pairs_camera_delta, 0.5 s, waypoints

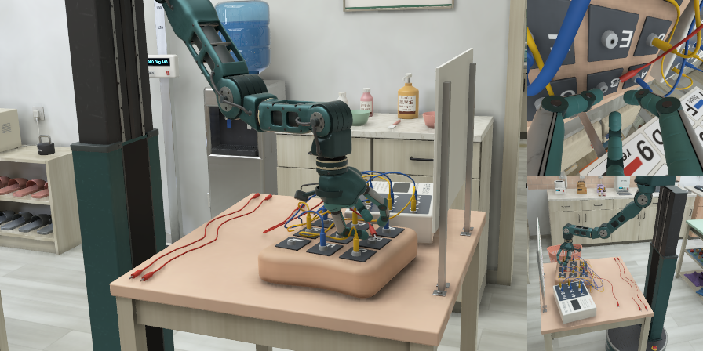R 214 94 1396, 57 63 53, 59 -76 26, 30, tips 0 -27 153, 19 11 152, -19 11 153. Base. Camera 552, -4 -97 -24

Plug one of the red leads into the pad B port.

position x=+3 y=-7 z=+1 rotation rx=+0.4 ry=+0.4 rz=+0.4 grip=-3 thumb thumb_x=+0 thumb_y=+6 thumb_z=+0 index index_x=+0 index_y=+0 index_z=+0 middle middle_x=+1 middle_y=-1 middle_z=+0 | base forward=+0 left=+0 turn_left=+0.0
